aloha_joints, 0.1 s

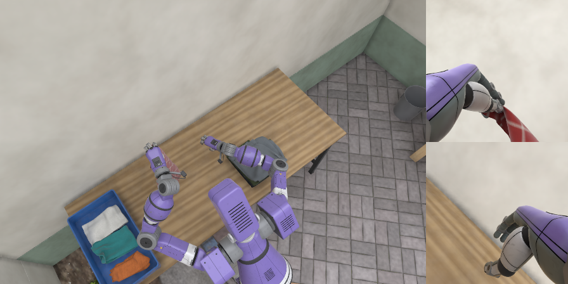R joints 77 44 -52 91 38 -42 27, 670 -181 153, 38 9 -92, 87 30 39, 49, tips 15 15 124, 21 79 125, 4 79 125, -12 79 122. L joints 129 36 -49 101 38 -75 45, 602 123 662, 80 -12 -58, -58 8 -81, 0, tips 14 -46 125, 22 -55 127, 2 -50 125, -13 -47 122. Torso joints 425. Base. Camera -87 210 1983, 37 -22 -90, -58 -81 -5
[2.243, 0.632, -0.852, 1.758, 0.664, -1.304, 0.784, 0.00, 0.014, -0.046, 0.125, 0.022, -0.055, 0.127, 0.002, -0.050, 0.125, -0.013, -0.047, 0.122, 1.339, 0.770, -0.913, 1.595, 0.657, -0.730, 0.468, 0.51, 0.015, 0.015, 0.124, 0.021, 0.079, 0.125, 0.004, 0.079, 0.125, -0.012, 0.079, 0.122, 0.425, 0.000, 0.000, 0.000]

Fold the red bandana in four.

[2.244, 0.628, -0.854, 1.756, 0.661, -1.304, 0.785, 0.00, 0.021, -0.088, 0.101, 0.019, -0.027, 0.113, 0.005, -0.039, 0.118, -0.013, -0.047, 0.122, 1.339, 0.771, -0.913, 1.591, 0.661, -0.726, 0.465, 0.51, 0.015, 0.014, 0.124, 0.021, 0.079, 0.125, 0.004, 0.079, 0.125, -0.012, 0.079, 0.122, 0.425, -0.002, 0.017, 0.015]
